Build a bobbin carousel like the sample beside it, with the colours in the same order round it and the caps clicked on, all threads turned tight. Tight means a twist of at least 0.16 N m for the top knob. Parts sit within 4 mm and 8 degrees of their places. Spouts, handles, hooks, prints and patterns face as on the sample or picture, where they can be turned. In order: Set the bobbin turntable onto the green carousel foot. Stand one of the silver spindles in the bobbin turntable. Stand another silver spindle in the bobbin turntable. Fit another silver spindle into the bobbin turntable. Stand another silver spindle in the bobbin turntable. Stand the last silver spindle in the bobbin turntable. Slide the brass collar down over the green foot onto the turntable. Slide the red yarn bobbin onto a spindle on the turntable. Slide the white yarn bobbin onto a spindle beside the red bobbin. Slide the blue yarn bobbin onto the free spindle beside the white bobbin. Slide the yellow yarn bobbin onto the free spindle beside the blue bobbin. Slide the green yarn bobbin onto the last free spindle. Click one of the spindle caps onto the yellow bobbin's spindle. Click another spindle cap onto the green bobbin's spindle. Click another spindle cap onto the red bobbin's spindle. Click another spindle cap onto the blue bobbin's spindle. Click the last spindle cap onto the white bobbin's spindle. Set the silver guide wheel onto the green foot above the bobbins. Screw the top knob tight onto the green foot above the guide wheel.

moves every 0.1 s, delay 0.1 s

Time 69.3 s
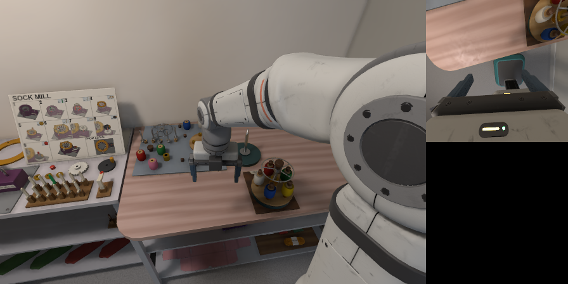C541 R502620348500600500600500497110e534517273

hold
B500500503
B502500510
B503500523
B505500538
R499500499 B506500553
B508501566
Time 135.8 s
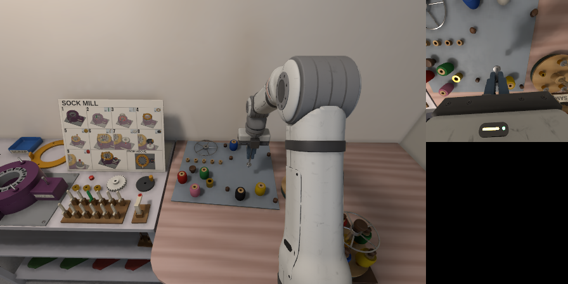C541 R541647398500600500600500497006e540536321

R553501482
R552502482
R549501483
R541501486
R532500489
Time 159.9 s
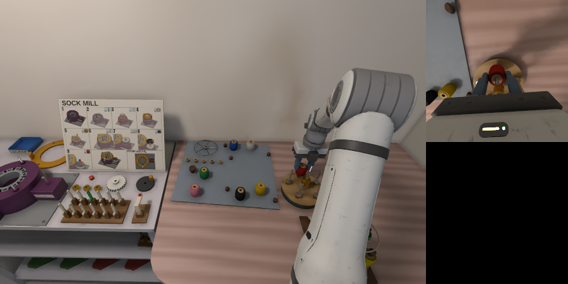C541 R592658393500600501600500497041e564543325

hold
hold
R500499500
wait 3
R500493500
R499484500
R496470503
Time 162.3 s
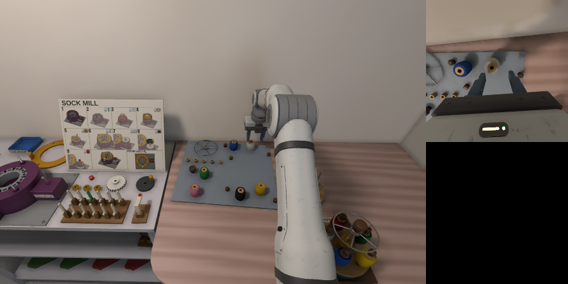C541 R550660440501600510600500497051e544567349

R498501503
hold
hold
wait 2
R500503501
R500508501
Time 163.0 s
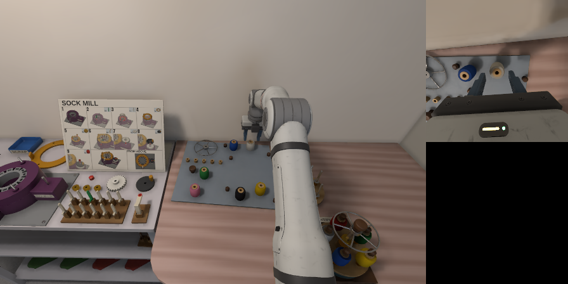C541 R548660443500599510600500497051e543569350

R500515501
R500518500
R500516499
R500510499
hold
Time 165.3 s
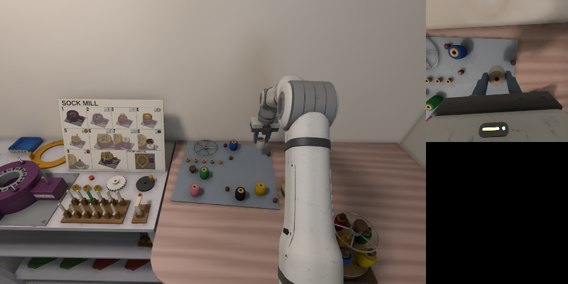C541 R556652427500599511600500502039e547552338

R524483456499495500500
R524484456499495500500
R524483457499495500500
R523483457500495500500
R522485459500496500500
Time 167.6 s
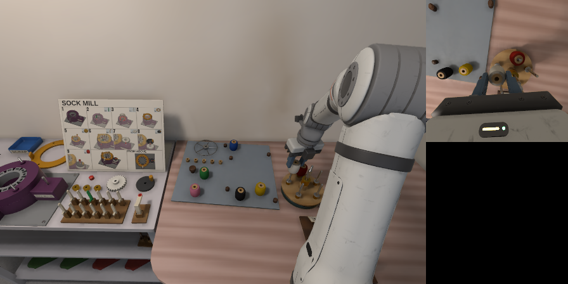C541 R578645384498599511599500516039e555529309

R500531500
R500524499
R500514499
hold
R500501500
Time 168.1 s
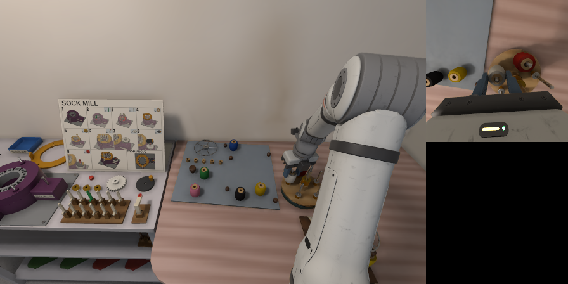C541 R578658384498599511599500517039e557534316

hold
hold
R500500500500500500512
hold
hold
hold
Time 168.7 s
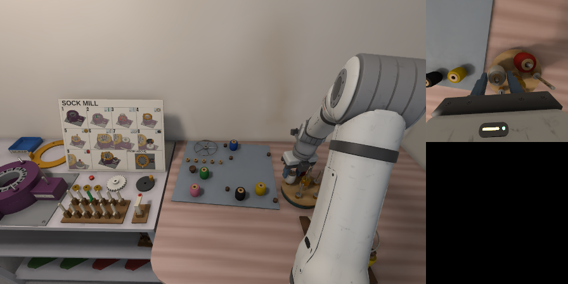C541 R578658384498599511599500517048e557534316

hold
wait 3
R500493500
R499484501
R495472505500501500500
R490467511
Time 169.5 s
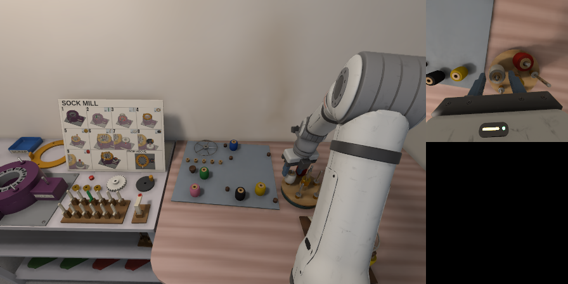C541 R577654385498599511599500517051e557533315

R479477524500502500500
R470492535500503500500
R465505541499504500500
R464509541500504500500
R464511541500504500500
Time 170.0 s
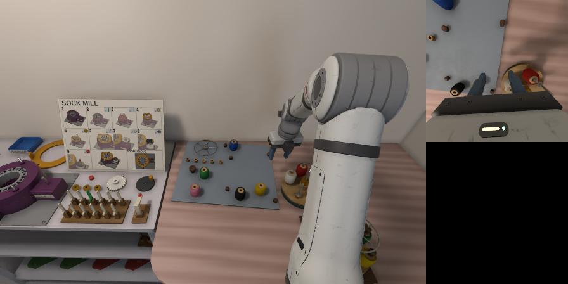C541 R564647400499599510599500512051e551534318

R464512540500504500500
R465513541500504500500
R465513540501504500500
R465512540501504500500
R465512540501504501500
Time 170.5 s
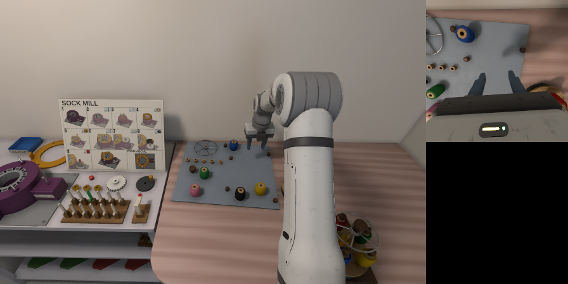C541 R546654421500600510600500504051e543547334

R465512540500504501500
R467512538500504500500
R472510531500503500500
R479507523501502500500
R488504514
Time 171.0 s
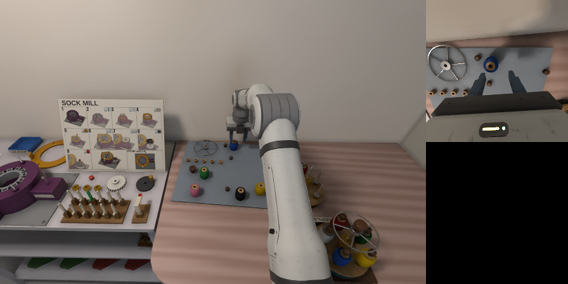C541 R530659440500600509600500498051e534565348

R494502508
R498500503
hold
R500500500
hold
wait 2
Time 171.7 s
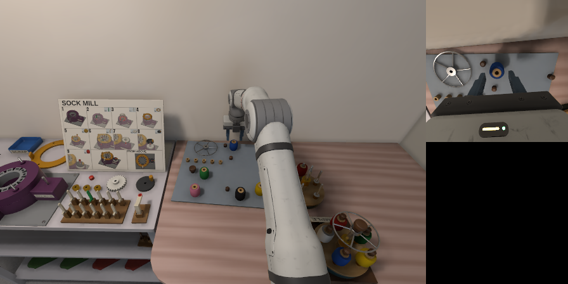C541 R527660443500599510600500497051e532570350

R500503500
R500508501
R499515501
R500518500
R500516500
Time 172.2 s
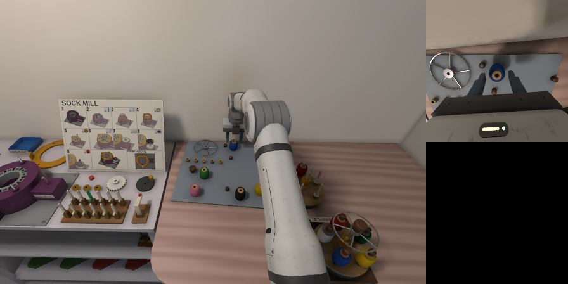C541 R527665443500599510600500497051e532571351

R500510500
R500505500
hold
hold
hold
hold
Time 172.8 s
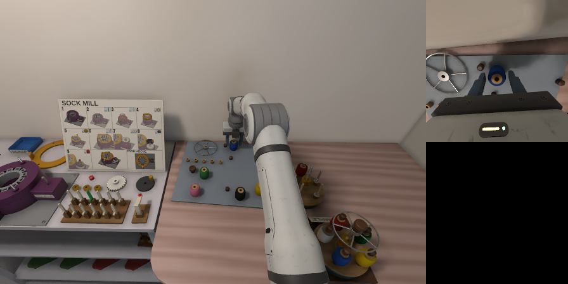C541 R527669443500599510600500497051e532574352

R500499500500501500485
hold
R500500500500500500500
hold
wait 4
R500493499
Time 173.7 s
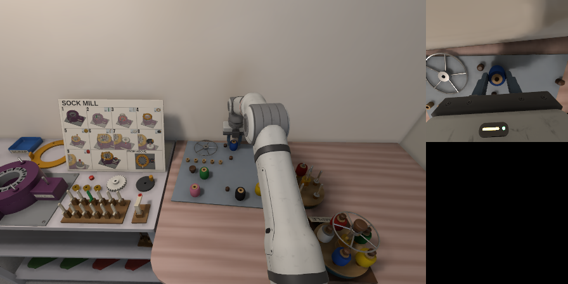C541 R527669443500599510600500497039e532574352

R502485496
R510476487
R519472476
R526471467
R529475462
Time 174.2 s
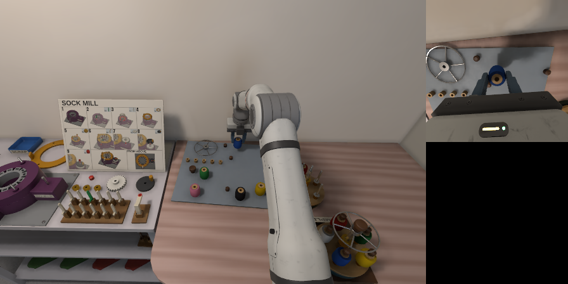C541 R532659437500599511600500497039e534564347

R532479460
R532482459
R532483458
R533483458
R533483458
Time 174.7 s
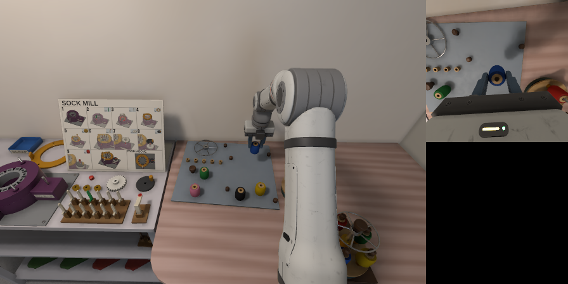C541 R548649416500599511600500497039e542545332

R533483458
R532483459
R532483459
R533484459
R533484458
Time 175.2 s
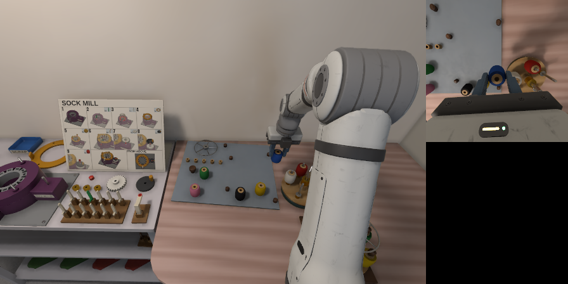C541 R565640394500599511600500497039e549532314

R532486459
R531489461
R526495467499500500500
R519500475
R511504486
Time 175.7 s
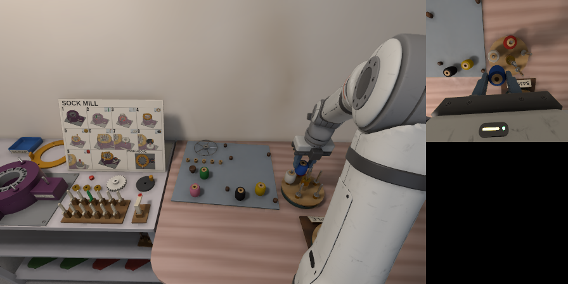C541 R580635374500599510600500497039e552524299

R505504494
R501503498
hold
R500501500
hold
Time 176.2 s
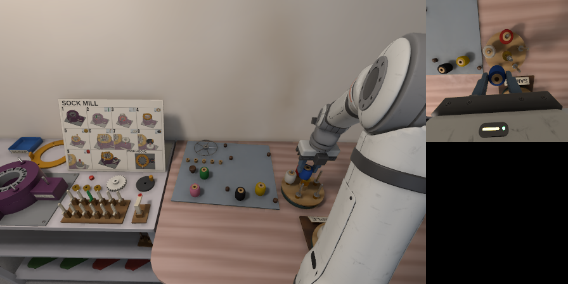C541 R582637372500600510600500497039e553524297

hold
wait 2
R500505495
R500510490
R500514491
R500516494
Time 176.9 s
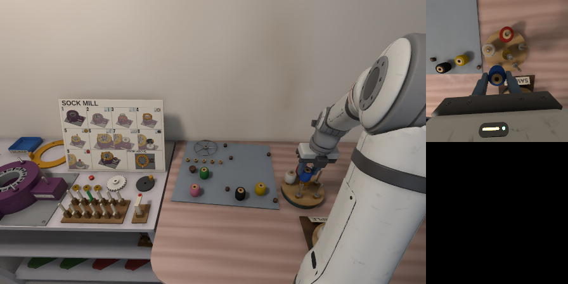C541 R582639370500600510600500497039e554524297

R500522498
R500526499
R500530500
R500531500
R500524499
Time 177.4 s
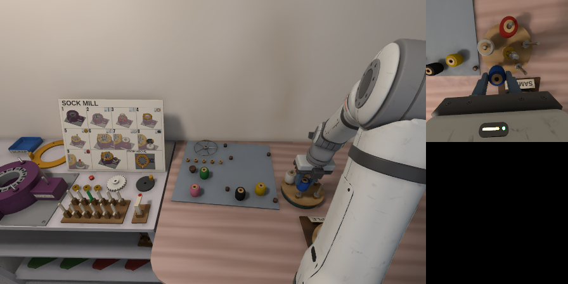C541 R583651368500600510600500497039e556527303

R500514499
R499505500
hold
R500500500
hold
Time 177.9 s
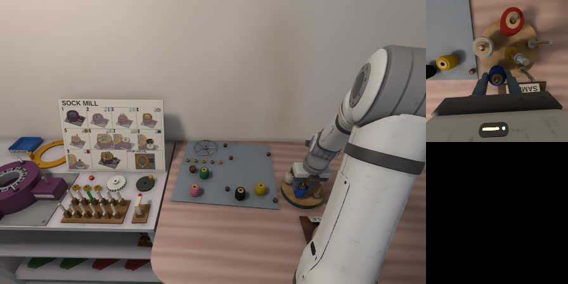C541 R582658368500600510600500497039e558529308

R500500500500500500512
R500500500
hold
hold
hold
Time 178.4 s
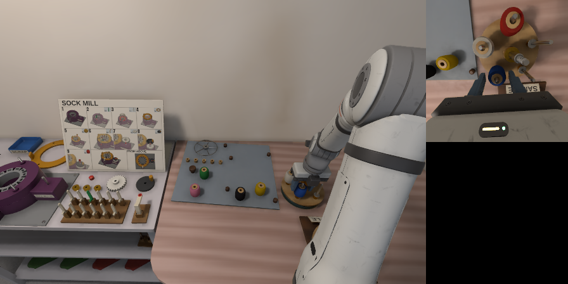C541 R582658368500600510600500497051e558529308

hold
R500493500
R500485500
R497471501
R492464502
R476474506498500500500
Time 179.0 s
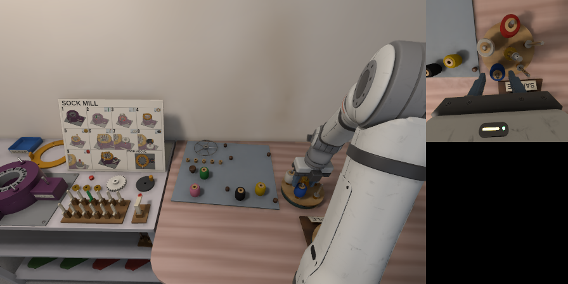C541 R582650369500600510600500497051e556527304

R460492510496500500500
R451509514495500500500
R451518513496500501500
R455523511496500501500
R459525510497500501500
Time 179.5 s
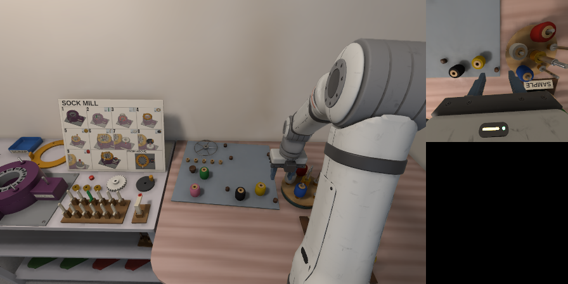C541 R561650374500600503600500497051e548527306

R468524508498500500500
R478520505499500500500
R489514502
R496508501
R500503500
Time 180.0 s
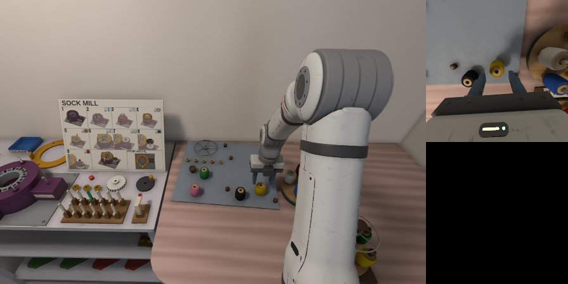C541 R548661377500600500600500497051e543532316

R500501500
hold
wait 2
R500504500
R500509500
R500515500
